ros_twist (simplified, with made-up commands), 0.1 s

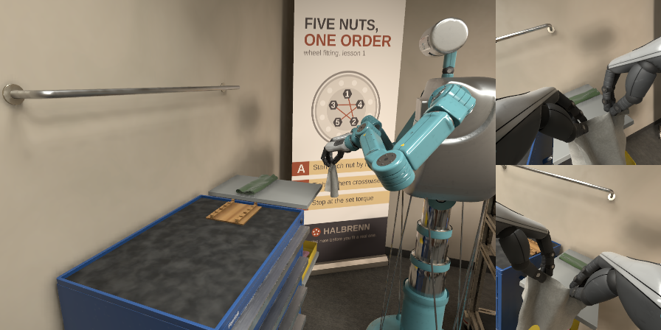R 414 15 1112, 18 42 -89, 98 2 21, 0, tips 15 44 123, 21 54 126, 4 53 125. L 412 86 1112, 19 -42 -89, -98 -2 -21, 0, tips 16 -41 124, 21 -56 126, 4 -54 125. Base. Camera 200 1426 1439, 39 -89 -24, -92 -40 -1

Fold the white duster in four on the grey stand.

right_twist: {linear: {x: 0.000, y: 0.000, z: 0.000}, angular: {x: 0.00, y: 0.00, z: 0.00}}
right_gripper: {position: 0.000}
right_thumb: {thumb_x: 0.000, thumb_y: 0.000, thumb_z: 0.000}
right_index: {index_x: 0.000, index_y: 0.000, index_z: 0.000}
right_middle: {middle_x: 0.000, middle_y: 0.000, middle_z: 0.000}
left_twist: {linear: {x: 0.000, y: 0.000, z: 0.000}, angular: {x: 0.00, y: 0.00, z: 0.00}}
left_gripper: {position: 0.000}
left_thumb: {thumb_x: 0.000, thumb_y: 0.000, thumb_z: 0.000}
left_index: {index_x: 0.000, index_y: 0.000, index_z: 0.000}
left_middle: {middle_x: 0.000, middle_y: 0.000, middle_z: 0.000}
cmd_vel: {linear: {x: 0.002, y: 0.012}, angular: {z: -0.03}}
